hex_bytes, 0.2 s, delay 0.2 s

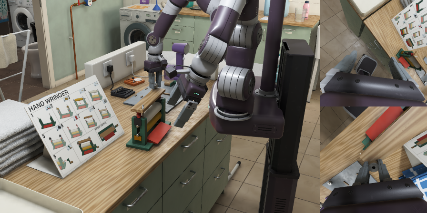R -21 631 1684, 0 100 1, -79 0 -62, 28. L 48 477 1044, -42 89 16, -18 -26 95, 94. Base. Camera 836, 0 40 92, 100 0 0

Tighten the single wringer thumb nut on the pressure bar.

8018008007F17EBD2CFF8800800800800800800000800800800
